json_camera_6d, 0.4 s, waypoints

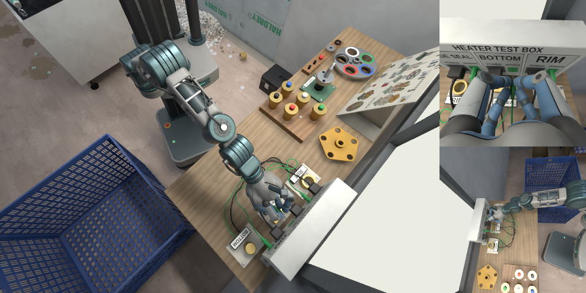R 189 201 640, 56 72 41, -82 39 43, 17, tips 0 -16 156, 16 0 154, 0 20 156, -19 0 156. Base. Camera 834, -2 -39 -92
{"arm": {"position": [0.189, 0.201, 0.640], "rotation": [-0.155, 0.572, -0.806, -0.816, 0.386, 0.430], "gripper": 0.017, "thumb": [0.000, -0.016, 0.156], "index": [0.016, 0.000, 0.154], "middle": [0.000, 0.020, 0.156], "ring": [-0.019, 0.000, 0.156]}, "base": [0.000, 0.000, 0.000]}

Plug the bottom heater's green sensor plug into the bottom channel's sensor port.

{"arm": {"position": [0.197, 0.209, 0.647], "rotation": [-0.156, 0.569, -0.807, -0.815, 0.388, 0.431], "gripper": 0.002, "thumb": [0.000, -0.016, 0.155], "index": [0.015, 0.000, 0.154], "middle": [0.000, 0.016, 0.154], "ring": [-0.015, 0.000, 0.154]}, "base": [0.000, 0.000, 0.000]}
